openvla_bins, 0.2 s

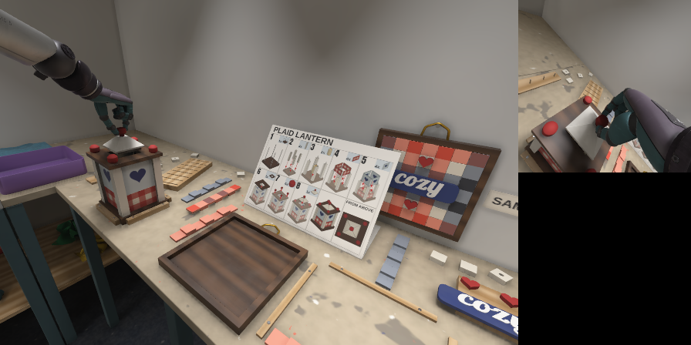R -414 -130 724, 0 84 55, 33 -52 79, 10, tips 15 31 124, 15 66 125, 6 45 63, -10 42 56, -22 41 51. Base. Camera 466, 4 -91 -41

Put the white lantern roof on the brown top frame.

127 131 131 115 132 127 0 128 128 128 128 128 128 128 128 128 128 128 128 128 128 128 128 128 128
